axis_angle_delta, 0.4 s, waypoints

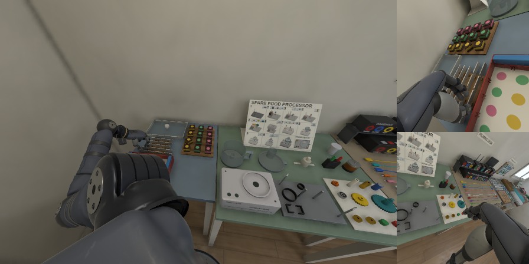R 541 -155 352, 0 0 -100, 100 0 0, 96, tips 15 -12 123, 21 106 124, 4 106 125, -13 107 122, -28 104 102. L 143 661 99, 0 0 -100, -99 -13 0, 14, tips 15 -32 124, 24 -61 126, 6 -61 125, -10 -40 66, -22 -40 60. Base. Head 54 41. Camera 99 68 660, 44 61 -66, 81 -59 0

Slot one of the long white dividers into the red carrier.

right position: 0.0 0.0 0.0; thumb: 0.0 0.0 0.0
left position: 3.5 0.0 -1.0; rotation: -0.01 0.01 1.00 17.5; gripper: 1.4; thumb: 0.0 0.0 0.0; index: 0.0 0.0 0.0; middle: 0.0 0.0 0.0; ring: 0.0 0.0 0.0; little: 0.0 0.0 0.0
base: 0.0 0.0 0.0
head: -0.1 0.0
